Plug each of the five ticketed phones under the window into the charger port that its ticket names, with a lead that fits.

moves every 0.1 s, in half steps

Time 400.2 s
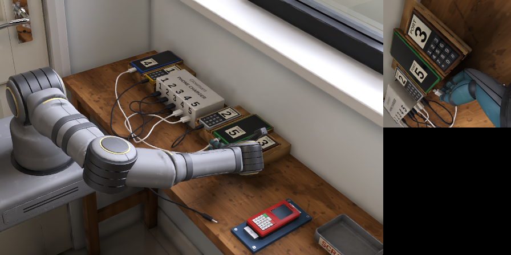C537 R521713518455504589515599503001t511533605i519545605m506548607e467665442

R500500500496500504500
R498498500491500507500
R498498500486498515500
R498498500482496520500
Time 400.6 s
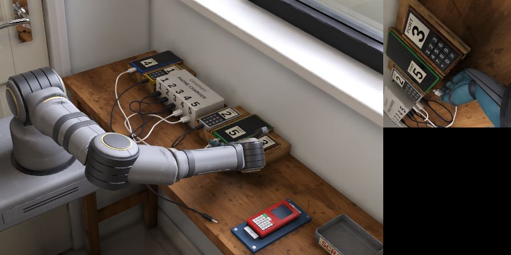C537 R521713518454506589510599499001t511533605i519545605m506548607e468664442

R498498502478494524500
R500498500473494525500
R500498502473494525500
R500498502473494525500
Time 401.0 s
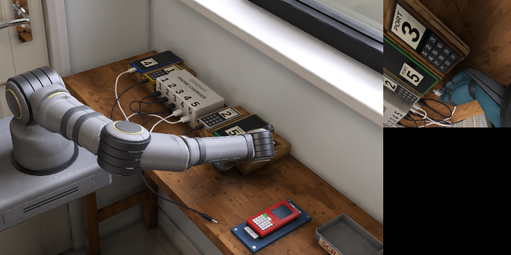C537 R520713517450511586496599485001t511533605i519545605m506548607e473660447

R500498502478496522500
R500498500482496516500
hold
hold
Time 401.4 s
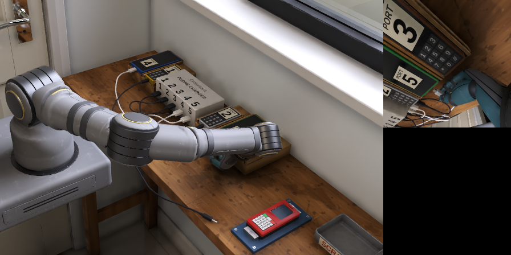C537 R520713517447515584488596476001t511533605i519545605m506548607e477659452

hold
hold
R502498502498498504500
R504498504495494506500
R506498505
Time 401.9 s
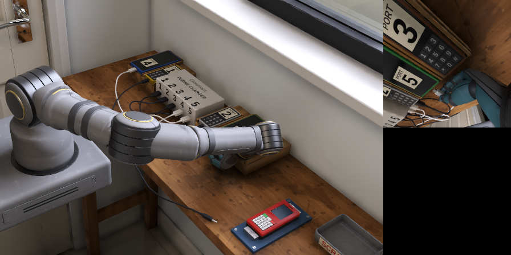C537 R520713517446515583487596474001t511533605i519545605m506548607e478659454

R506500505
R506500503
R506500505
hold
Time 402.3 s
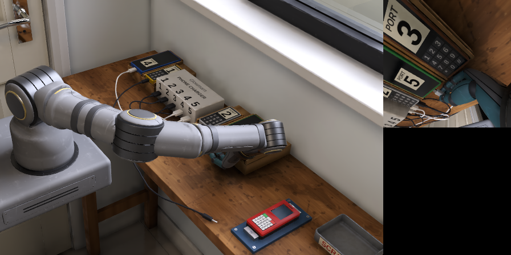C537 R521713518445515582486595473001t511533605i519545605m506548607e479659456

R504500502
R504500502
hold
hold
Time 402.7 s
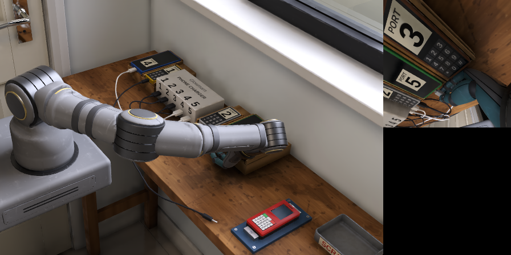C537 R522713518445515582486595473001t511533605i519545605m506548607e479659456

hold
R502498502498500502500t506534481i497479488m498485492
R504498502t507536478i497477487
R504498504498500504500
R504498504t509540474i497475485m496483491
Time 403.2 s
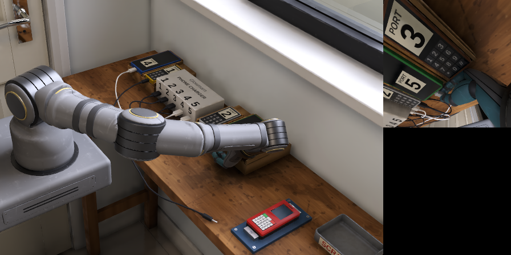C537 R522713519445515582485595472000t509533604i518543605m508549607e480659457

R504500504t509536478i497478487m496484491
R504500502
Rm500483491
hold
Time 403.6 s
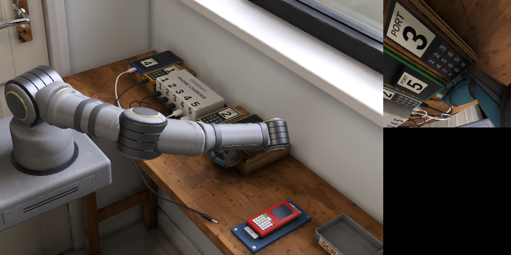C537 R523713519444515582484595472000t506534604i518543605m502549607e481660458

hold
Rt513539475i497476485m501481490
Rt514542470i497473482m500479488
Rt512537477i497478486m500482490
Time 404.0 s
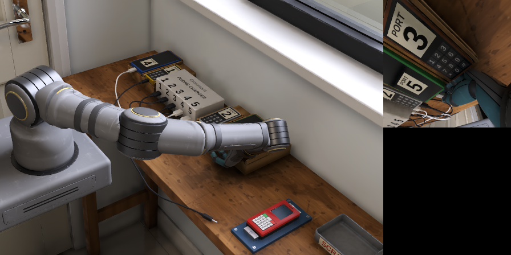C537 R523713519444515582484595472000t505534604i518542605m503549607e481660458

R500500500t512535479i498479488m501483491
R500502500
R500504500m499482491
R500506498
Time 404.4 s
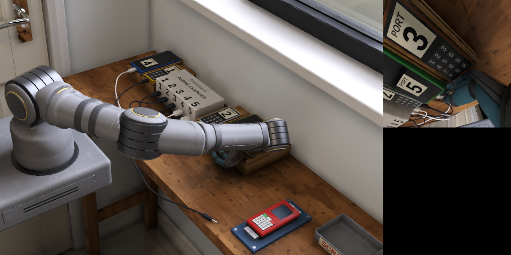C537 R523713519444515582484595472000t504535603i517542604m505549607e481660458

R500506498
Rt515538475i498478485m499480489
R500502500t516526482i499485489
Rt514517489i500498499m499485491
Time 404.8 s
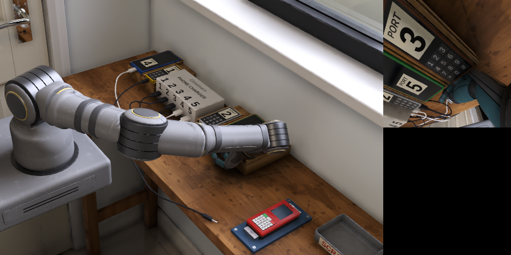C537 R523714519444515582484595472000t501552595i516522592m504547606e481660458

Rt512508496i501507505m500489493
Rt512491505i501519510m500497497
Rt509479509i501526511m499503499
Rt508478508i501522508m499503499
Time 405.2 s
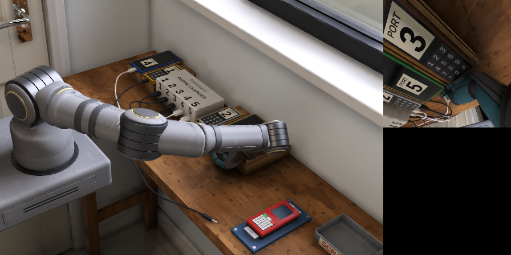C537 R523714519444515582484595472000t502549596i516534600m505547606e481660458

Rt508481508
Rt506490503m499501500
hold
hold
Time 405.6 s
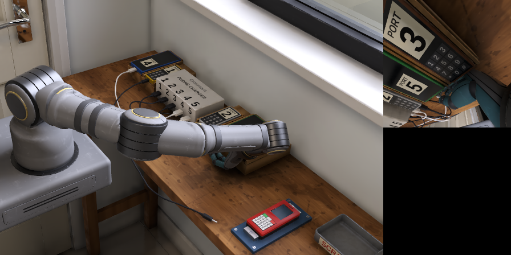C537 R523714519444515582484595472009t511529604i518551605m504550605e481660458

hold
Rt501499501
hold
Rt502499500
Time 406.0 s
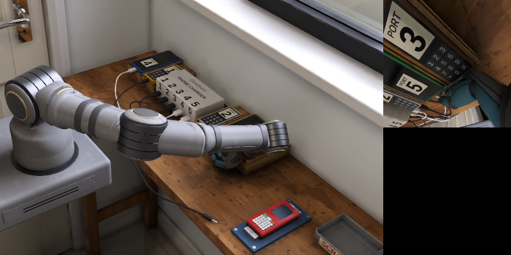C537 R523714519444515582484595472010t512528605i518551605m503551605e481660458

hold
hold
Rt501500500
hold
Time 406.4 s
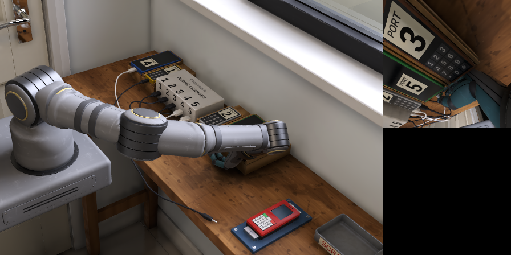C537 R523714519444515582484595472011t513527604i518551605m503551605e481660458

hold
hold
hold
R500500498500500496500
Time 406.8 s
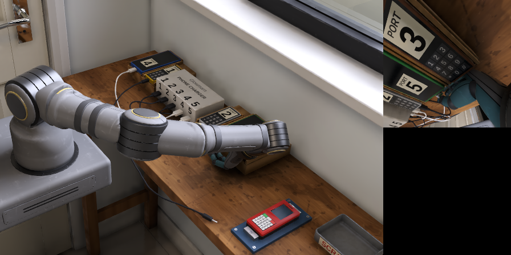C537 R523714519444515582484595472010t513528604i518551605m503551605e481660458

R501500494499500494500
R501498488499500488500
R504496484500502482500t500501501
R504496480500502476500
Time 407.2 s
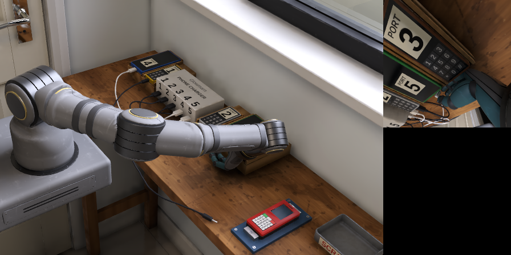C537 R523714518446518582490595472010t513528605i518551605m503551605e479659456

R504494478501502474500t499500500
R504494476501502472500
R504494478501502472500
R504496480500502476500
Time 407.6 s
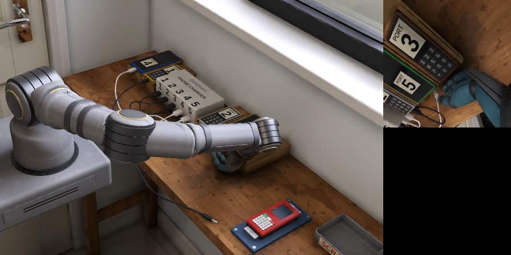C537 R524714514449525583502596472010t513528605i518551605m503551605e475655450

R503496486500502480500
hold
hold
hold
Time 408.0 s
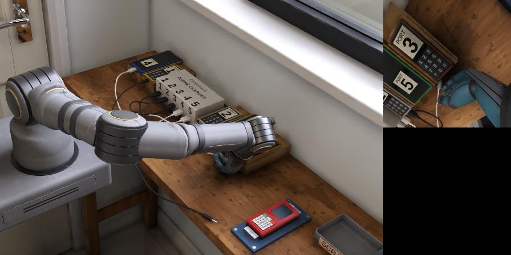C537 R524713512453530583512595472010t512528605i518551605m503551605e472654447

hold
R496496498492506499500
R494494495486512499500
R490490495480518498500
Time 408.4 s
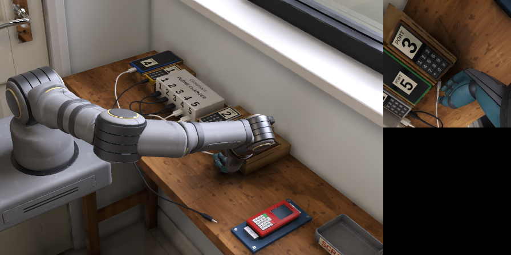C537 R524713512455532583512595470010t512528605i518551605m503551605e471652446

R488490495476520498500t500499500i500501500m500501500
R488488497474522497500
R486488499470524497500t500498500i500502500m500503500
R486488499468526497500
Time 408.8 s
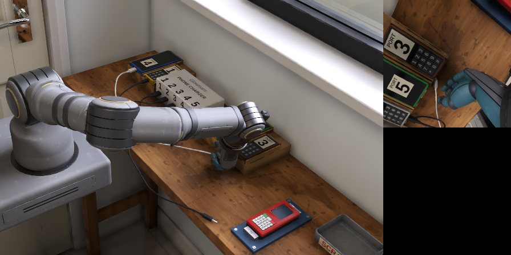C537 R522712511466545582508589455012t512527605i518552605m503552605e469644446

R486490501468528497500t500498500i500502500
R487490505466530497500t500498500m500501500
R487492507466530497500m500501500
R489492509464530496500
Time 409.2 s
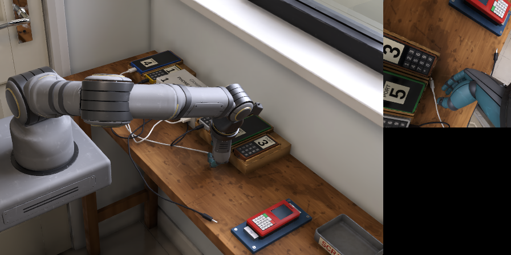C537 R521711511480561577501578438017t512525605i518554605m503554605e467634450

R489494511464530496500
R491496513464530496500
R491496513464530496500
R491498513466530497500
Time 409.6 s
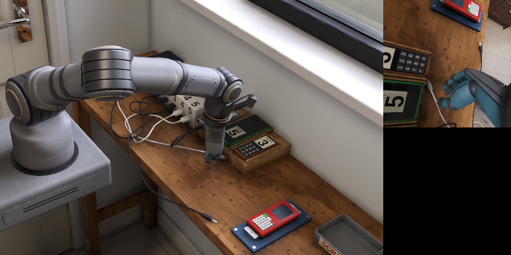C537 R519711513494576565491565424017t512524605i518554605m503554605e467625457

R493498513466530497500
R495502514466528497500
R495502514468526497500
R497504514470526497500
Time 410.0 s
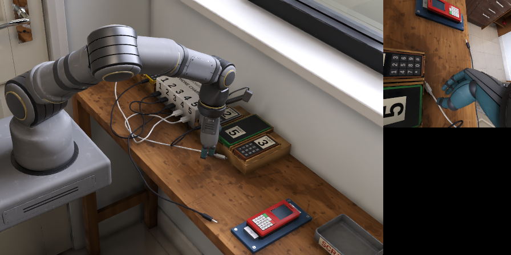C537 R519711514505587550479550416017t512524605i518554605m503554605e469621466

R497504512472524497500
R499504510474522497500
R499504508478518498500
R499504506484512498500
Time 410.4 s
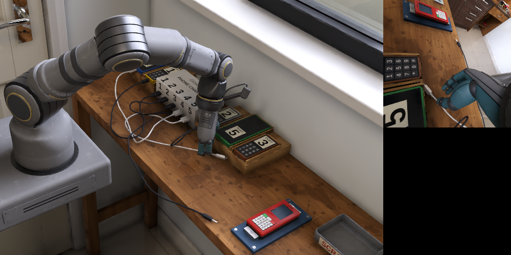C537 R518712515511593536468537413017t512524605i518554605m503554605e471620474

hold
hold
hold
hold
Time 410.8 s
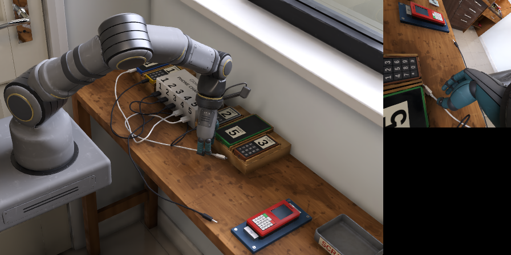C537 R518712516513594532466534412017t512524605i518554605m503554605e472620476

R498482498
R495462493500502502500
R491442473496504504500
R487436448491508505500t501502500m500499500
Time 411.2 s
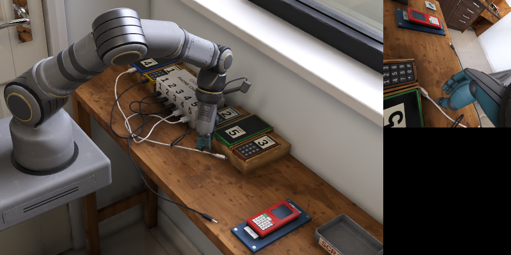C537 R517706514512594531465533412017t512524605i518554605m503554605e470618475

R488450416485512507500t501501500i500499500
R489472390479516510500
R490492374477518512500
R491502368475518514500
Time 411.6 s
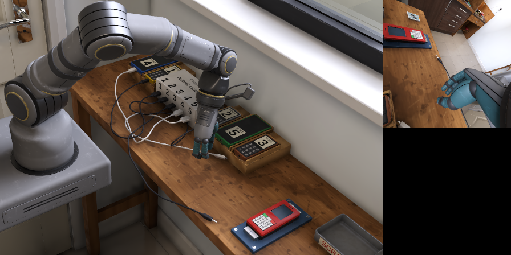C537 R515702496510598519456522413015t513525605i518553605m503554605e464613472

R489508368477518514500
R489514370477518514500
R487530384477518514500
R490544401479516512500
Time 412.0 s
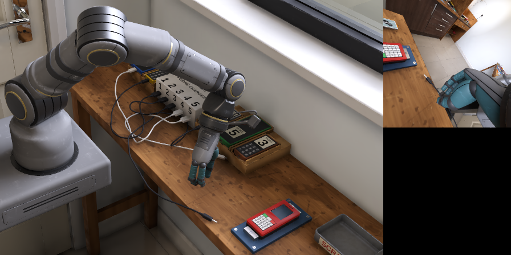C537 R513705475503600506446507416015t513525605i518553605m503553605e463614468

R493548429485512511500e524534476
R497542453
R496526476494504503500
hold
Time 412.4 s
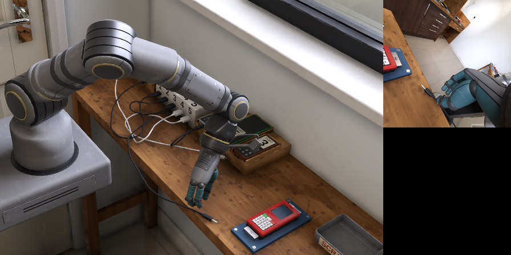C537 R512711467499600501442500418015t513525605i518553605m503553605e467619465

R500504498498500500500
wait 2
R500500500
R504504496t500498500i500502500m500502500
R513512491
